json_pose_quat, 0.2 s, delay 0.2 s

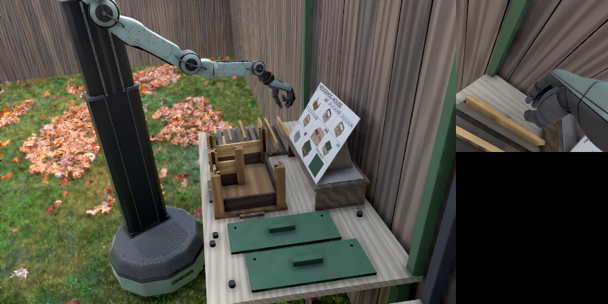R 354 737 184, 4 6 -100, 51 86 7, 14, tips 19 39 148, 31 72 150, 8 73 150, -13 49 80. Base. Camera 1602 -486 897, -72 48 -49, 60 80 -9
{"arm": {"position": [0.354, 0.737, 0.184], "rotation": [0.009, 0.267, 0.963, 0.034], "gripper": 0.014, "thumb": [0.019, 0.039, 0.148], "index": [0.031, 0.072, 0.150], "middle": [0.008, 0.073, 0.150], "ring": [-0.013, 0.049, 0.080]}, "base": [0.000, 0.000, 0.000]}

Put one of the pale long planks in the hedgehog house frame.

{"arm": {"position": [0.354, 0.737, 0.172], "thumb": [0.019, 0.040, 0.148], "middle": [0.008, 0.072, 0.150]}}
